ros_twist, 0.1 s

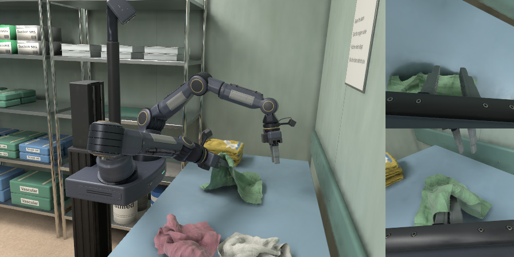R 481 -65 982, 59 69 -41, 76 -65 0, 2. L 671 57 979, 20 -16 -97, 23 -95 20, 35. Base. Camera 664 -1243 1409, -25 94 -24, 96 27 3

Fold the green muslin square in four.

right_twist: {linear: {x: -0.026, y: -0.030, z: 0.009}, angular: {x: -0.11, y: 0.03, z: 0.04}}
right_gripper: {position: 0.000}
left_twist: {linear: {x: 0.007, y: -0.096, z: -0.065}, angular: {x: 0.10, y: 0.20, z: 0.54}}
left_gripper: {position: 0.032}
cmd_vel: {linear: {x: 0.000, y: 0.000}, angular: {z: 0.00}}
